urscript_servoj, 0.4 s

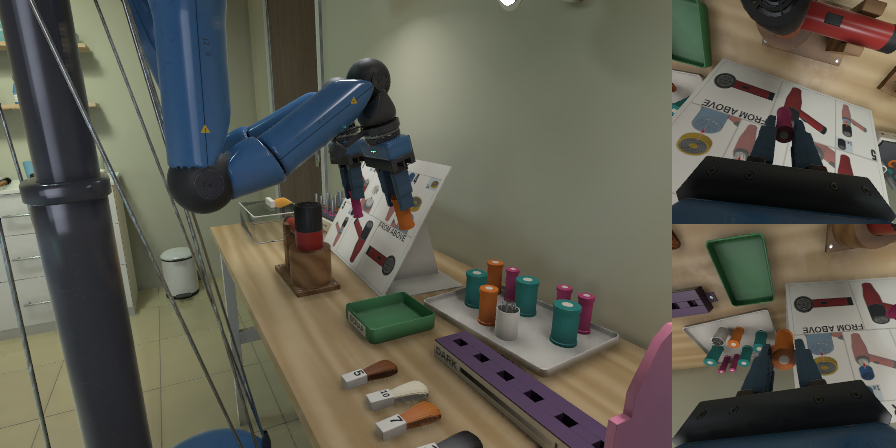R joints 4 -10 133 0 -105 2, 406 -240 211, 30 -3 -95, 10 99 0, 31. L joints -36 11 106 0 -108 30, 439 -41 191, 12 -9 -99, 11 99 -7, 24. Torso joints 785. Base. Camera -101 -835 377, 50 82 -26, 85 -53 -3
servoj([0.0719, -0.1789, 2.3144, -0.0046, -1.8321, 0.0278]) # right
rq_move(171) # right
servoj([-0.6209, 0.1985, 1.8437, 0.0003, -1.8936, 0.5199]) # left
rq_move(189) # left
set_torso([0.785])
set_base([0.000, 0.000, 0.0000])

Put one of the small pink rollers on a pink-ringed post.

servoj([0.0719, -0.1805, 2.3168, -0.0045, -1.8319, 0.0279]) # right
rq_move(181) # right
servoj([-0.6218, 0.1973, 1.8461, -0.0002, -1.8942, 0.5205]) # left
rq_move(199) # left
set_base([0.014, 0.121, 0.0713])
